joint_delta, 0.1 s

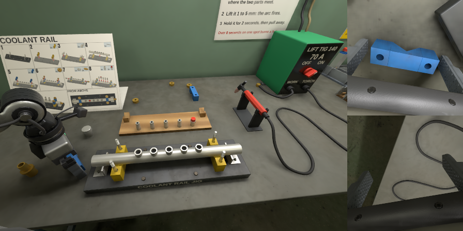R joints 127 73 -103 116 -75 105 -102, 361 -330 217, 8 -5 -100, 56 83 0, 110. L joints 115 101 -126 135 -101 86 5, 262 366 15, 0 0 -100, -51 -86 0, 110. Torso joints 324. Base. Head 14 42. Camera 121 21 403, 71 18 -68, 25 -97 0

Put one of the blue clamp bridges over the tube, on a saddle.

L500500500500500500500460 B500500500
